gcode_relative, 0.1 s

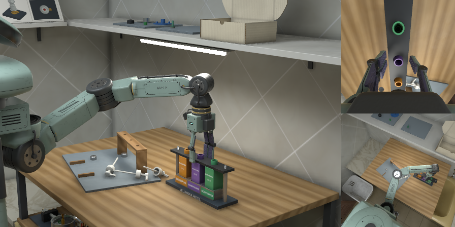R 767 -210 137, 0 0 -100, -100 -1 0, 58. Base. Camera -290 -1495 704, 57 79 -24, 81 -59 0

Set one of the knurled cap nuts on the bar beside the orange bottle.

G91 G1 X0.0 Y0.0 Z1.4
